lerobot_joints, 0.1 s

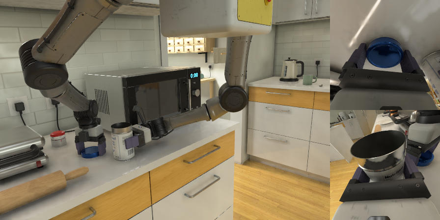R joints 1 8 -29 76 108 -51 71, 381 32 66, 22 97 -6, 97 -22 0, 76. L joints 57 14 -103 63 68 -58 -10, 513 80 13, 0 0 -100, -93 -37 0, 84. Torso joints 711. Base. Camera -266 609 390, 59 -77 -24, -80 -59 -5
{"right_j1.pos": 0.7, "right_j2.pos": 7.9, "right_j3.pos": -29.3, "right_j4.pos": 76.0, "right_j5.pos": 107.6, "right_j6.pos": -50.7, "right_j7.pos": 70.6, "right_grip.pos": 81, "left_j1.pos": 57.3, "left_j2.pos": 14.1, "left_j3.pos": -103.4, "left_j4.pos": 62.6, "left_j5.pos": 68.0, "left_j6.pos": -58.1, "left_j7.pos": -9.7, "left_grip.pos": 90, "t1.pos": 711.3, "forward.pos": 0.0, "left.pos": 0.0, "turn_left.pos": 0.0}

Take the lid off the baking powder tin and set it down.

{"right_j1.pos": 0.7, "right_j2.pos": 7.9, "right_j3.pos": -29.3, "right_j4.pos": 76.0, "right_j5.pos": 107.6, "right_j6.pos": -50.7, "right_j7.pos": 70.6, "right_grip.pos": 100, "left_j1.pos": 57.3, "left_j2.pos": 14.1, "left_j3.pos": -103.4, "left_j4.pos": 62.6, "left_j5.pos": 68.0, "left_j6.pos": -58.1, "left_j7.pos": -9.7, "left_grip.pos": 100, "t1.pos": 711.3, "forward.pos": 0.1, "left.pos": -0.1, "turn_left.pos": 0.0}
